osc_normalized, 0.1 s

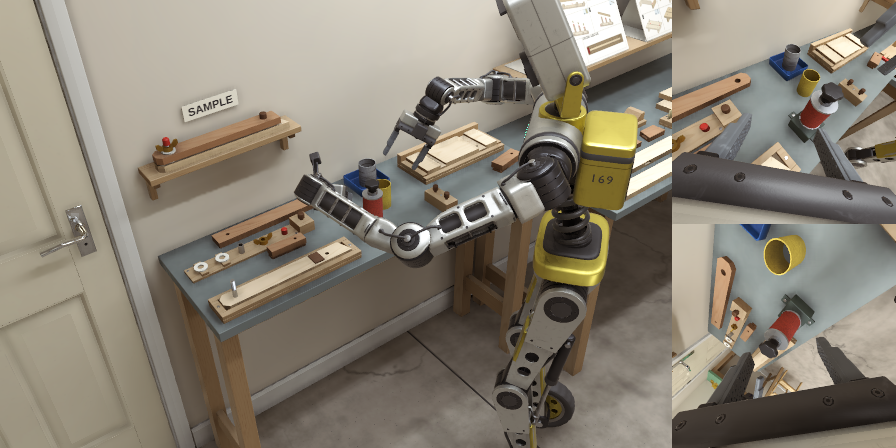R 447 -94 1056, 42 36 -84, -84 -19 -50, 80. L 580 91 1028, 7 -80 -60, -100 -9 0, 80. Base. Camera -15 1486 2030, 32 -75 -59, -94 -35 -6

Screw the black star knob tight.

[-0.040, -0.045, 0.011, 0.061, -0.064, -0.003, -0.45, 0.000, 0.000, 0.000, 0.000, 0.000, 0.000, -0.45, 0.000, 0.000, 0.000]
